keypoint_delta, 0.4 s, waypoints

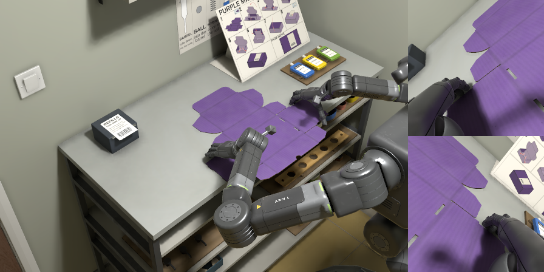R 345 1276 1465, -1 100 1, -66 -1 75, 96, tips 15 -30 112, 21 124 112, 4 123 114, -13 125 110, -29 120 90. L 55 1275 1208, 0 100 0, 66 0 -75, 96, tips 15 31 112, 21 -124 112, 4 -124 114, -12 -125 109, -29 -121 89. Base. Camera 2177, -2 68 73, 100 3 0

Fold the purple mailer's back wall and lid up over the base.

R499482502502498495503502496t500500500i500500499m499501500r500500500l500501499 L497481504500500498502500500t500500500i500500501m501500499r500500500l500500500 B500500500
